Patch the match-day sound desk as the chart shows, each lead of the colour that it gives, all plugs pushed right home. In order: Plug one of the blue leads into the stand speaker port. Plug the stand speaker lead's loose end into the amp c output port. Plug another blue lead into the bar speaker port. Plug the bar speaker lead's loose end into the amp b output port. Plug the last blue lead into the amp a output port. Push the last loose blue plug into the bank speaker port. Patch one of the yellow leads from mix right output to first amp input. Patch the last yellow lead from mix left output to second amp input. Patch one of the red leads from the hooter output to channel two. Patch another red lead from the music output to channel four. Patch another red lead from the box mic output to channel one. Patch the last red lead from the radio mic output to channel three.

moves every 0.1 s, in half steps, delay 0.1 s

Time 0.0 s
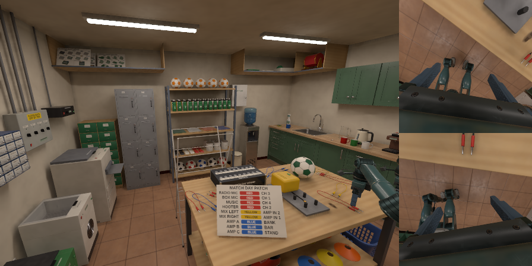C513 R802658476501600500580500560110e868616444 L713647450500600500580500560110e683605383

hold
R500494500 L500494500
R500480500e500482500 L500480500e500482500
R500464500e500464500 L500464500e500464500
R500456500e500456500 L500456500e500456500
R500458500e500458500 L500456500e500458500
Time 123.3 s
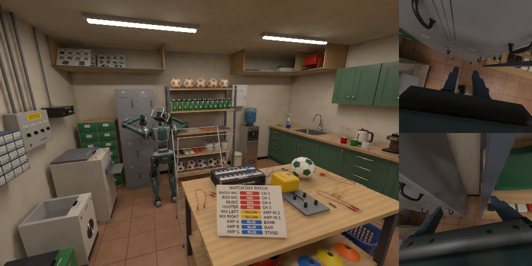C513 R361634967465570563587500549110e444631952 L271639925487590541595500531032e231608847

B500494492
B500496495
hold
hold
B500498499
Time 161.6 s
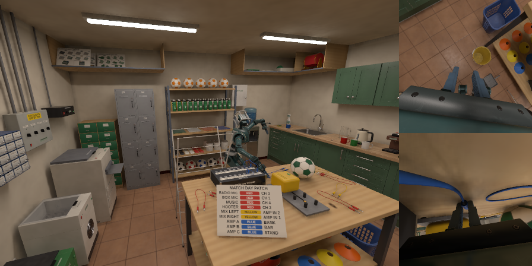C513 R675715640553570453566500575013e620667736 L764657873538590479451500413032e741626958

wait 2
R505496504
R505486504
R506470502
R508456502
R507442504
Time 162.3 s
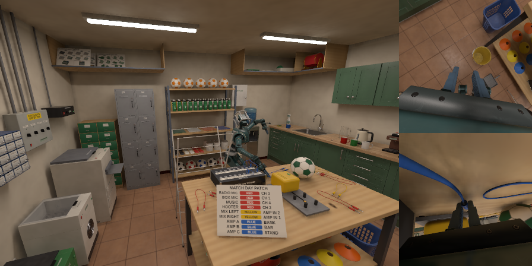C513 R677710640553571454566500575013e619666736 L764657873538590479452500413032e741626958

R509434505499498502500
R509434505494494504500
R510436507490488511500
R508436509481480521500
R508436509472470529500
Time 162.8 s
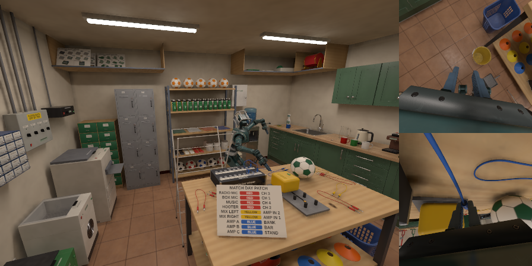C513 R679692642552572453560509579013e619662735 L764657873538590479452500413032e741626958

R506438508465462537500
R506442508462458540500
R506444506464458541500
R506446506468460540500
R506446506468460542500
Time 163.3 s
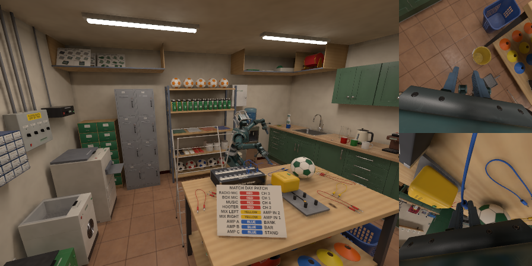C513 R681676644544572447517551584013e622660735 L764657873538590479452500413032e741626958

R504444506467458544500
R505444504469458545500
R508446502471460545500
R508444502470460547500
R506442502472458548500
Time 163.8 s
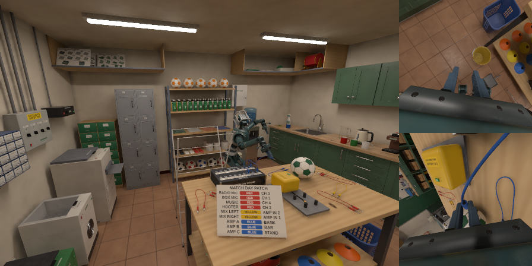C513 R683660645535573442460568561013e631656733 L764657873538590479452500413032e741626958

R506444502475458546500
R508446502475460545500
R508444502476458549500
R507442504477456551500
R509444505477456553500
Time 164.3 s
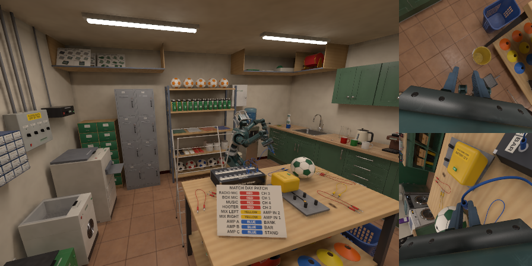C513 R685644646527573437415548521013e642646734 L764657873538590479452500413032e741626958

R513450506477456553500
R522464511481462546500
R531478521485468541500
R547494530490474532500e510496503
R561506539493482523500e506500500
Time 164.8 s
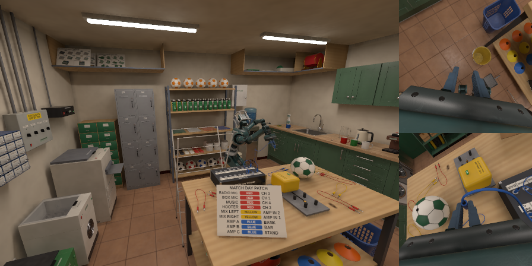C513 R691633650518572433402506481013e648640736 L764657873538590479451500413032e741627958

R559510540496490511500e513510498
R554510536e517510499
R542508526
R526504517
R512502508
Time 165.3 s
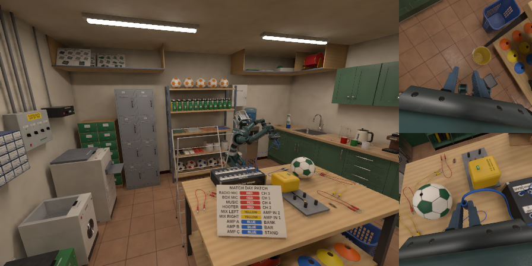C513 R705635659516571432403498475013e651642736 L764657873538590479451500413032e741627958

hold
hold
hold
B501502496
B505506486
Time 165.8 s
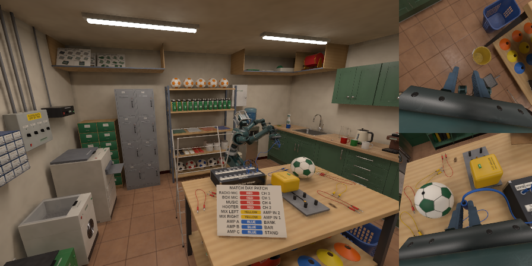C513 R705636659517571432403498475013e651642736 L764657873538590479451500413032e742627958

B511512471
B517517457
B522521445
B525525437
B527527431
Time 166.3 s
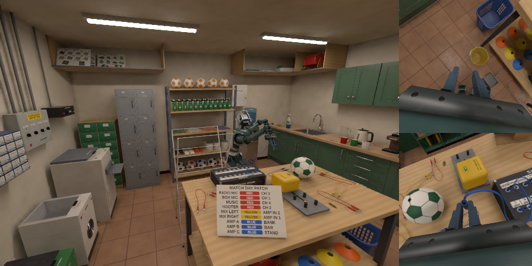C513 R684635657506571430401499490013e641642742 L774657860534590473439500421032e769627945

B528527430
B527526431
B525524436
B521521445
B517518456
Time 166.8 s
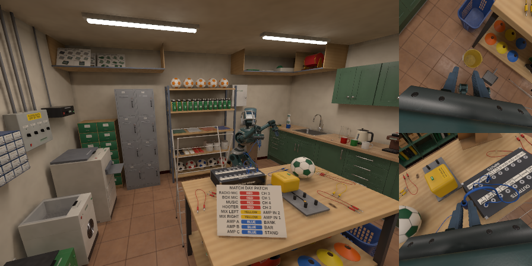C513 R649636661488571431401499516013e628642754 L788658834526590466421500439032e803627919

B512513468
B506506483
hold
hold
hold
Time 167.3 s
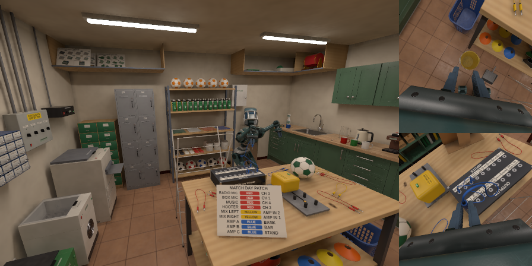C513 R638636665483571432403499524013e626642758 L790657825523590463416500446032e810627911

hold
hold
hold
hold
hold
R510500500500496500500
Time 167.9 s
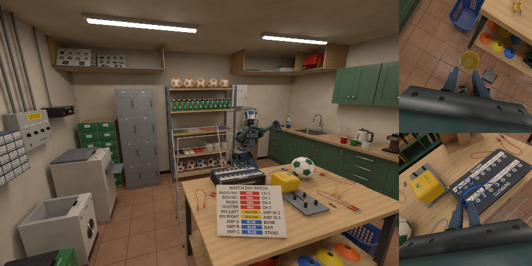C513 R638636665483571432403498523013e626642758 L790657825523590463416500446032e810627911

R527500501500488500500
R551500503502478502500
R574500503502468502500
R592500503502460500500
R601502506502456500500
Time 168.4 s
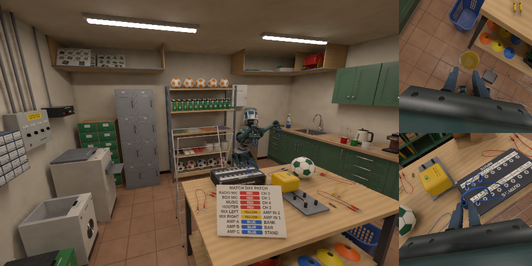C513 R651636665496572431400498504013e629642757 L790657825523590463416500446032e810627911

R603506510500456500500
R606514511500460500500
R598524515500468500500
R593530520500474500500
R592538524500476500500
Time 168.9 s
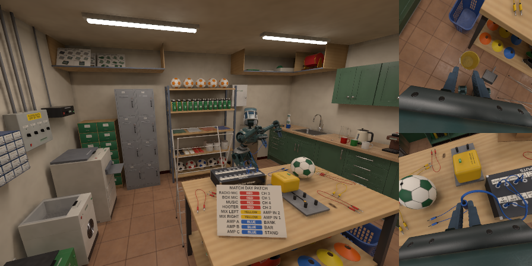C513 R679640668520573435405497468013e635645755 L790657825523590463416500446032e810627911

R594542524500476500500
R590542524500478500500
R586540523500480500500
R579536520500482500500
R568532518500484498500
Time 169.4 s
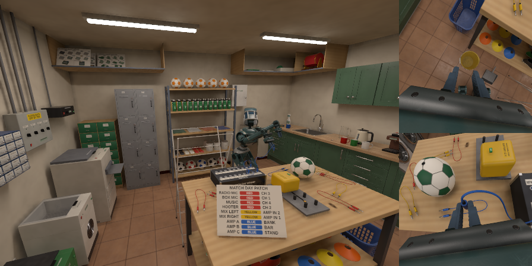C513 R704651675533573440414497449013e641651753 L790657825523590463416500446032e810627911

R549522513500490498500
R528514507500494500500
R513504504
hold
hold
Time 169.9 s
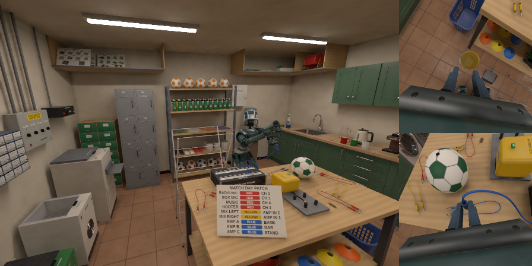C513 R714656678538573443418498443013e644653753 L790657825523590463416500446032e810627911

hold
R491504496500502500500
R480512489500506500500
R466520482500510500500
R455526474500514500500
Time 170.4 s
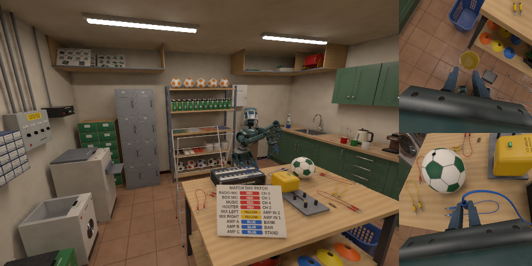C513 R709658675535573441415498447013e641654753 L790657825523590463416500446032e810627911

R443532468500518500500
R437536465500522500500
R431538466500524500500
R427536469500524500500
R421528478500524500500
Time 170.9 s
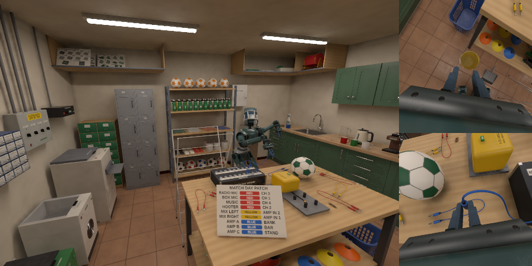C513 R691668666523573435406498465013e633657754 L790657825523590463416500446032e810627911

R419516488500524500500
R417506501500522500500
R419498511502520502500
R419492513502520502500
R419490513500520500500
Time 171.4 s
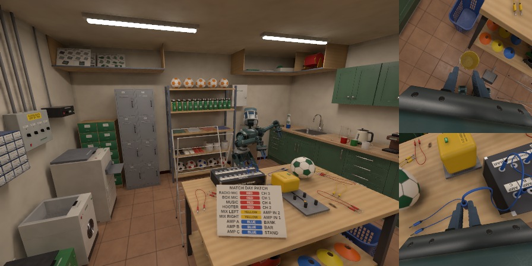C513 R669669667508573432401497485013e621658758 L790657825523590463416500446032e810627911

R416488509500522500500
R416484505500522500500
R416476499500520500500
R418472495500520500500
R419472490500520500500
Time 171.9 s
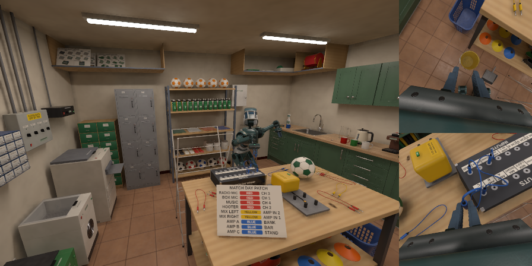C513 R645663667495573432400498505013e612657762 L790657825523590463416500446032e810627911

R424474487500520500500
R434476482500518500500
R442480472500514500500
R450490460500512500500
R458498451498510500500
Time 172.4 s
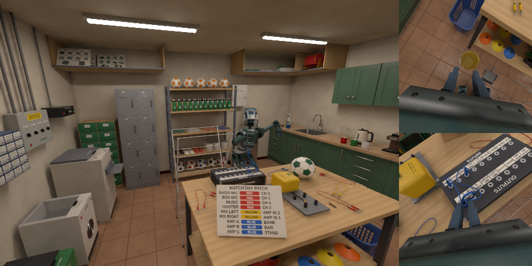C513 R627658660485573434402498520013e616653760 L790657825524590463416500446032e810627911

R469510451498506502500
R478522457498504502500
R486534468
R494542479
R497544486
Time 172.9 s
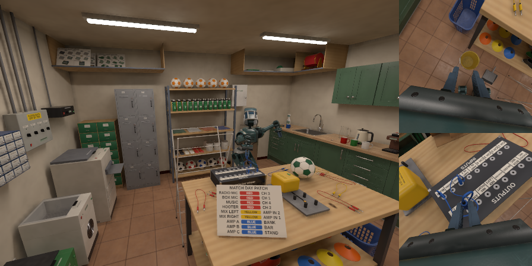C513 R622665651482573434403497524013e624651757 L790657825523590463416500446032e810627911

R498540490
R499528494
R499518496
hold
hold
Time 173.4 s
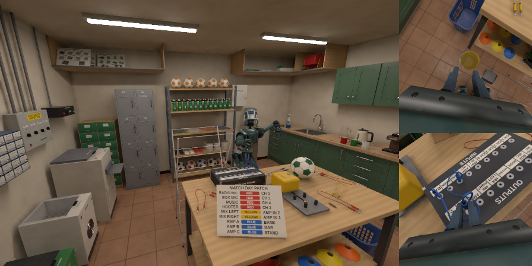C513 R621672649482573434403497523013e624654757 L790657825523590463416500446032e810627911

hold
hold
hold
R500510500498502500500
R500520502496504501500
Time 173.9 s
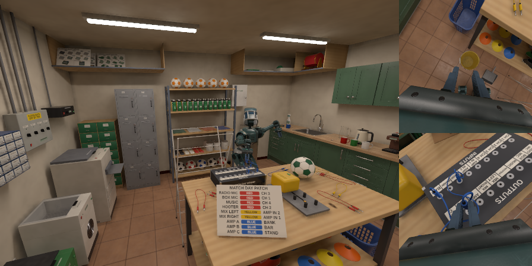C513 R621673649482572433403497524013e623655757 L790657825523590463416500446032e810627911

R498526502496504503500
R501526504498504502500
R501520504
R498516500
R500514500
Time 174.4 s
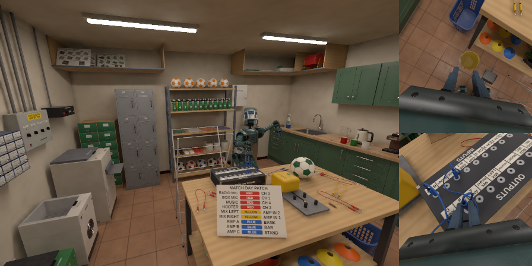C513 R621679650479571433404497527013e620658758 L790657825523590463416500446032e810627911

R502514500
hold
hold
hold
R498510500
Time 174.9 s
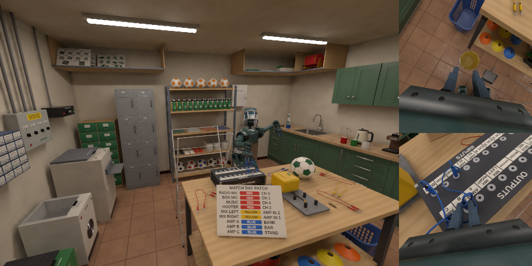C513 R621680650479571433404497527013e619659759 L790657825523590463416500446032e810627911

R498518500
R498520498
R495526497
R495530495
R495528495
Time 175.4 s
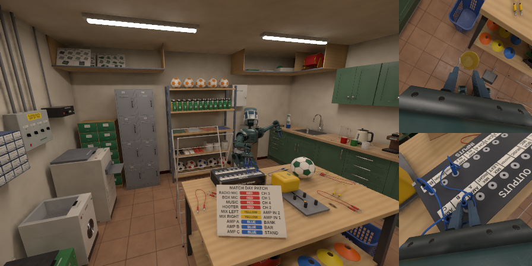C513 R621684650479570432404497526013e618661759 L791657826523590463416500446032e810627911

R495532495
R495538495
R495532495
R495534495
R495534495504502501500
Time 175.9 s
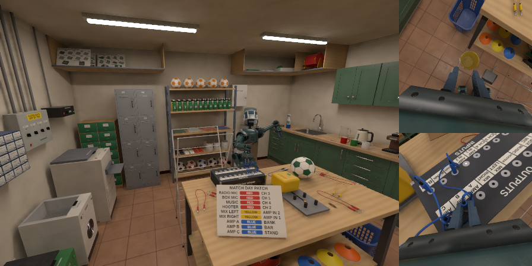C513 R621686650480569431404498526013e618662759 L791657826523590463416500446032e810627911

hold
hold
R495530493508500501500
R495530493510500500500
hold
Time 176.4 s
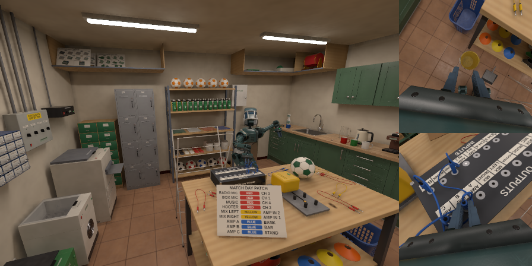C513 R621686649479570432404498526013e618661759 L791657826523590463416500446032e810627911

hold
R495530495502502502500
R495532495500502502500
R495532495500500502500
hold
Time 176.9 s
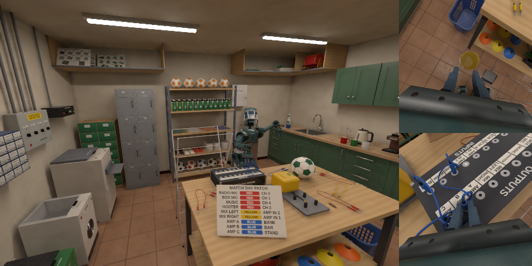C513 R621686650479568430404498527013e616662760 L791657826523590463416500446032e810627911

R495532495504500501500
hold
hold
R495526497
R496518499508500501500
R496512501510500500500
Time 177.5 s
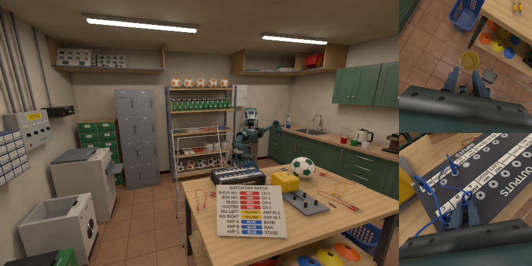C513 R621686650479567429404498527013e616662760 L791657826523590463416500446032e810627911

R498506502510502500500
R498504502
R498504502504500501500
hold
hold
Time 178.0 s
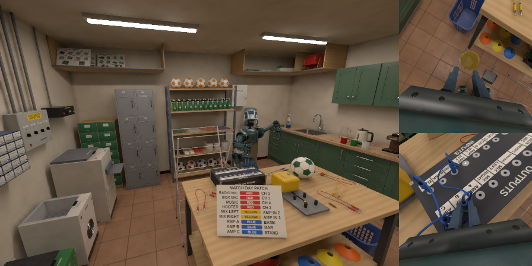C513 R621686650479570432404498527013e617661760 L790657825523590463416500446032e810627911

R498498502
R499490504
R499486504
R499480504
hold
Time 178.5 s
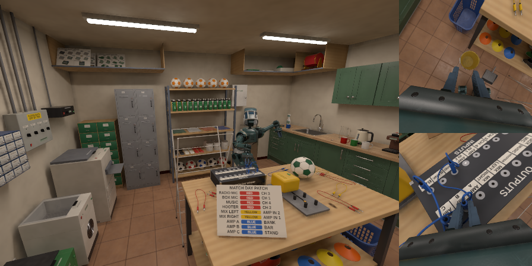C513 R621685649479571433404497527013e618661759 L790657825524590464416500446032e810627911

hold
hold
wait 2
R498494502
R498498502498500500510
R498500502500500500508
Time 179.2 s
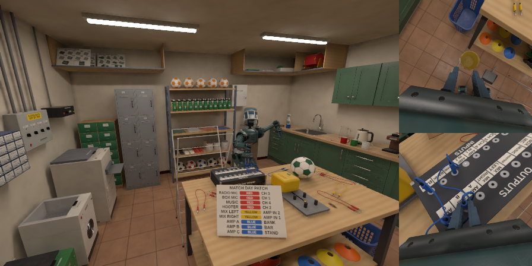C513 R621685650479571433404497527013e618661759 L790657825523590463416500446032e810626911

hold
R502502500500500502500
hold
R501502508
R505506517
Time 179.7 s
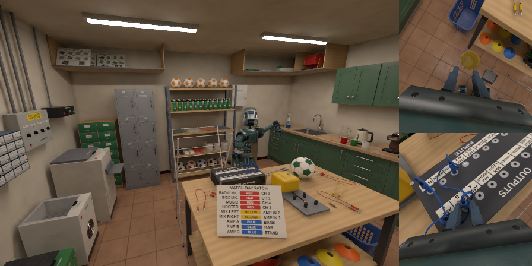C513 R621685650479571433404497527021e617661760 L790657825523590463416500446032e810627911

R507512517
R504516511
R500516502
R497512492
R495508483
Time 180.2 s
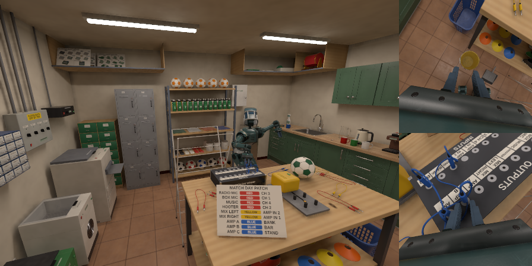C513 R622688653479571433404497527021e614662761 L790657825523590463416500446032e810627911

R494502479
R494500479
R494498479
R494496481
R496490487
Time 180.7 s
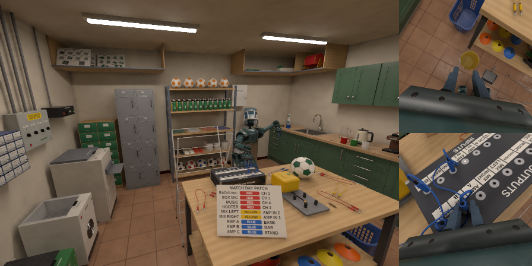C513 R620688647479571433404497526021e622661757 L790657825524590463416500446032e810627911

R499482492
R500478498
R503484508
R504492513
R503500518
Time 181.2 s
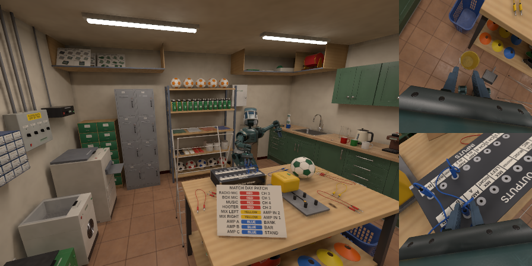C513 R621684647479571433404496526021e622660757 L790657825523590463416500446032e810627911

R503504518
R502504512
hold
hold
R500500500500500500479
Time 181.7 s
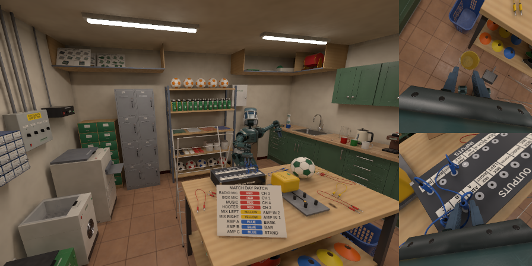C513 R621685650479571433404496527021e618661759 L790657825523590463416500446032e810627911

hold
hold
hold
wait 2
R498504500
R498508498
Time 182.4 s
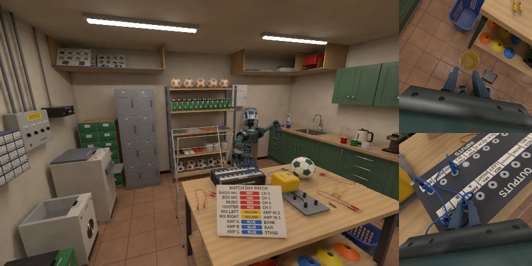C513 R621685650479571432404497527013e618661759 L790657825523590463416500446032e810627911

R497514496
R497520494
R495526495
R495528495
R495528495
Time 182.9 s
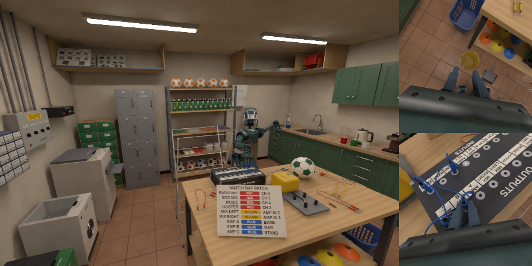C513 R621686649479570431404497526013e618661759 L791657826523590463416500446032e810627911

R495532495
hold
hold
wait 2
R496514499
R496504503504502501514
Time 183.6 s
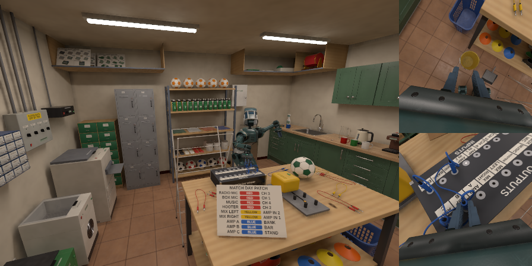C513 R621687649479569431404497526013e617662759 L791658826523590463416500446032e810627911

hold
R498500502
R504498501
hold
R503494504
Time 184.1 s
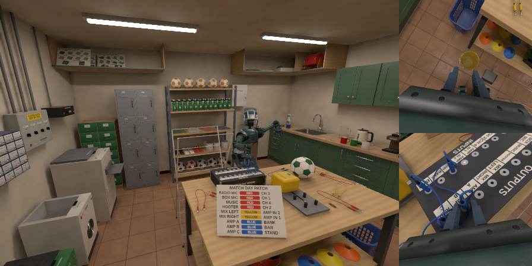C513 R621687650478570432404497527027e617661760 L790657825523590463416500446032e810627911

R504484511
R506464519
R509446525
R511434528
R513430528502500498503
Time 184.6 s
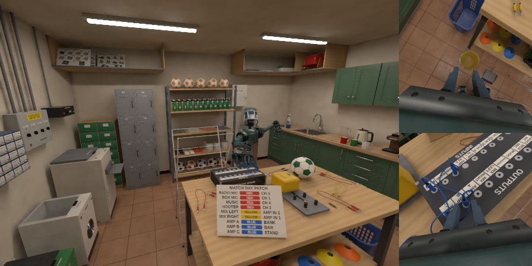C513 R623675655478570432404497527027e613659761 L790657825523590463416500446032e810627911

R520432531502502491500
R528436533503506481500
R528450533504514467500
R530464529506520454500e508494497
R533480526507524448500e507500495
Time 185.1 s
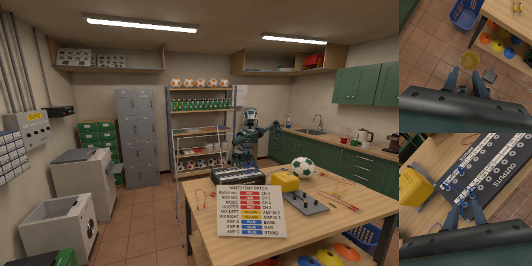C513 R630660664490576436409519537030e614655761 L790657825523590463416500446032e810627911

R535494526510526445500
R542500529514528443500
R545506533518528442500
R545510533522528445500
R542510531523528449500
